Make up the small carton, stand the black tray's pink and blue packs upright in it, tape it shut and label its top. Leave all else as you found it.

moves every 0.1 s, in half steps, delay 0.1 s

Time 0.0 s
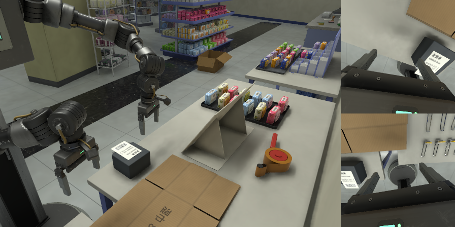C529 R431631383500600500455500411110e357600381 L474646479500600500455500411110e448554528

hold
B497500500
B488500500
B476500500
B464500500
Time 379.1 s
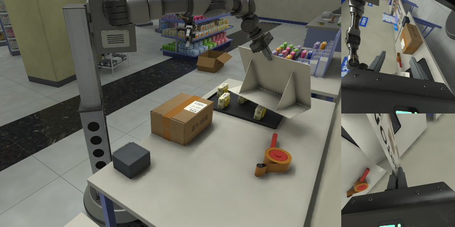C529 R628588550561579490572450548003e540519519 L526588649484526405504597525066e477531695

hold
L502502503
hold
hold
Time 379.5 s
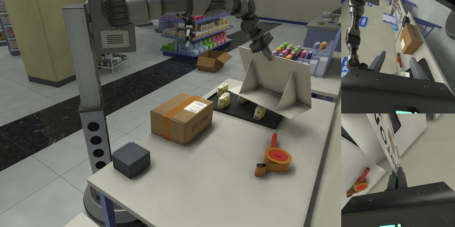C529 R628588550561579490572450548003e540519518 L526588649484526405504597525066e477531695

R487468456
R478444415500496500500
R481438385498476508500
R486460382496452517500
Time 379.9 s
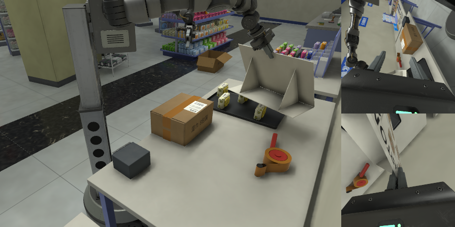C529 R625581538560580493570452553003e542510500 L526588649484526405504597525066e477531695

R491470379494436518500
R490476384495434515500
R484476386497432514500
R474478392499432510500e467476393
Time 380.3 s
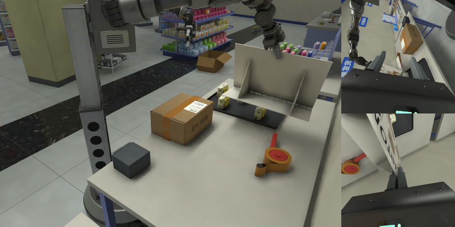C529 R623577517549586512549461578003e540505477 L526588648484526405504597526066e477531695

R461480397500432507500e465480404
R446486404501432506500e463486413
R430496416505432504500
R417506429507432500500e459510415
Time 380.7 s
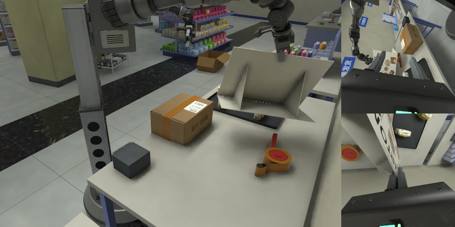C529 R615574497532589533509463592003e533501457 L526588649484526405504597526066e477531695

R401522446509432499500
R391536459511432498500
R388556475514434496500e463538436
R390570490516434495500e471548450
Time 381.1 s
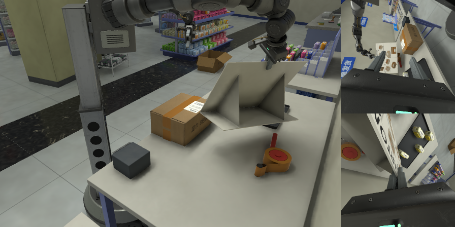C529 R595579487513586550465457583003e525504440 L526588649484526405504597526066e477531695

R397584504518434496500e486556469
R409592516518440496500e496558486
R427608519512462497500
R448614518504484500500
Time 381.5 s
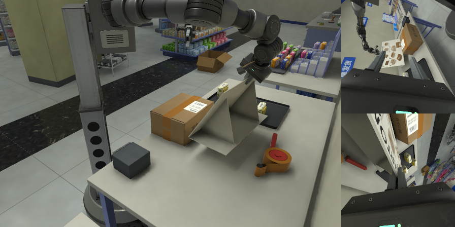C529 R576597488492579561433451555003e521515432 L526588648484526405504597526066e477531695

R470590509
R488562503
R497536499
R500524500
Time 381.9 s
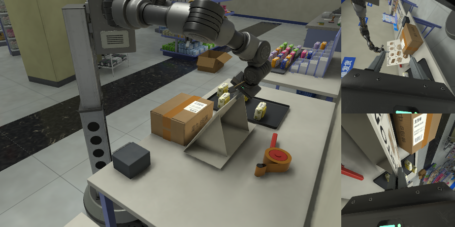C529 R571614489491578562431450552003e521526432 L526588648484526405504597526066e477531695

R500516500
R500510500
hold
hold
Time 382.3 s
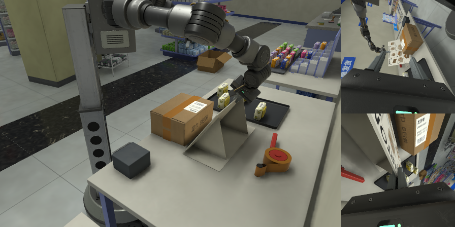C529 R571617489490579561431450553003e522527433 L526588649484526405504597526066e477531695

hold
R500500500502500499540
R500500500500500500540
R498500501502500499540
R500500500502500499529
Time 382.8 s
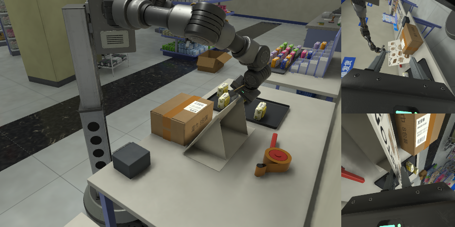C529 R571617489490579561431450553022e522527434 L526588649484526405504597526066e477531695

R500500500
hold
R499496498
R500484488
